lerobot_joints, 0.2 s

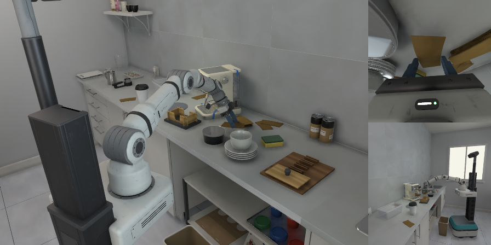R joints -6 70 47 -33 62 95, 819 -33 60, 12 -47 -88, 96 26 -1, 60. Torso joints 520. Base. Camera -544 -682 758, 74 53 -41, 56 -83 -6
{"j1.pos": -5.5, "j2.pos": 70.2, "j3.pos": 46.8, "j4.pos": -32.5, "j5.pos": 62.4, "j6.pos": 95.4, "grip.pos": 54, "t1.pos": 519.9, "forward.pos": 0.0, "left.pos": 0.0, "turn_left.pos": 0.0}

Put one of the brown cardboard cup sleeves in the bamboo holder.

{"j1.pos": -6.3, "j2.pos": 67.7, "j3.pos": 47.7, "j4.pos": -29.3, "j5.pos": 61.3, "j6.pos": 85.1, "grip.pos": 52, "t1.pos": 519.8, "forward.pos": 0.0, "left.pos": 0.0, "turn_left.pos": 0.0}
